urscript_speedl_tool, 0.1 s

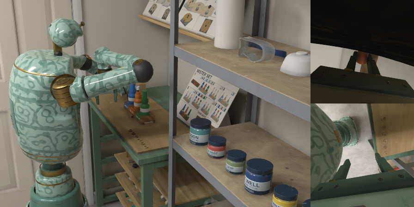R -228 639 1766, 2 100 -2, 93 -1 37, 74. L -134 829 2522, 30 28 91, -95 0 31, 29. Base. Camera 873, 0 35 94, 100 0 0

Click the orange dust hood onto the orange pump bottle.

speedl(in_tool([0.000, 0.000, 0.000, 0.00, 0.00, 0.00]), a=5) # right
rq_move(83) # right
speedl(in_tool([-0.005, 0.004, -0.077, 0.00, 0.00, 0.00]), a=5) # left
rq_move(205) # left
set_base([0.000, 0.000, 0.00])
